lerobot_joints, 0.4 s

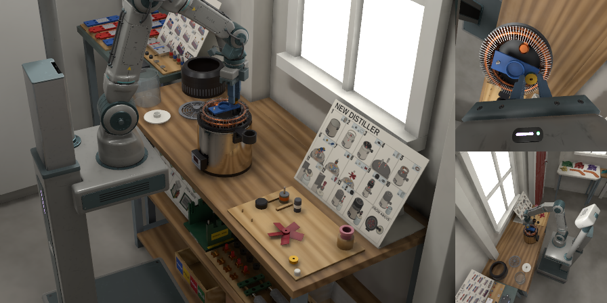R joints 10 10 11 119 -3 51 -121, 461 3 249, 0 0 -100, 83 56 0, 25. Torso joints 526. Base. Camera -460 -1819 1363, 37 75 -55, 90 -44 0
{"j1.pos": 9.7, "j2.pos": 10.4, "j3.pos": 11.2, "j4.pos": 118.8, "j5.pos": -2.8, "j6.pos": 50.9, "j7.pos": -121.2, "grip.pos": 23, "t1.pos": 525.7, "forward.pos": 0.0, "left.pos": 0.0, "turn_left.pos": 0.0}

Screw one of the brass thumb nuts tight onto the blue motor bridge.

{"j1.pos": 3.7, "j2.pos": 10.4, "j3.pos": 4.6, "j4.pos": 119.1, "j5.pos": -1.3, "j6.pos": 50.3, "j7.pos": -67.1, "grip.pos": 11, "t1.pos": 525.4, "forward.pos": 0.0, "left.pos": 0.0, "turn_left.pos": 0.0}
